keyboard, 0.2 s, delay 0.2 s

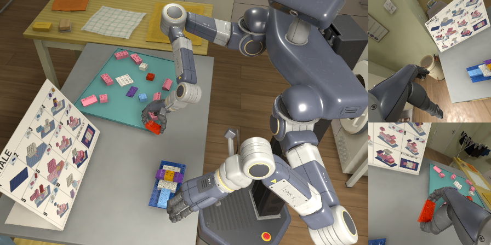R -68 945 832, -9 99 -12, -81 0 58, 58, tips 15 11 124, 23 83 126, 6 84 125, -10 42 56, -22 42 51. L 64 753 401, 0 100 0, 99 0 14, 96, tips 15 12 123, 21 -106 124, 4 -106 125, -13 -107 122, -28 -104 102. Base. Camera 1034, 4 74 67, 100 -5 0

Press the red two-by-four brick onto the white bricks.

R> d20 r1 s43 q7 x15
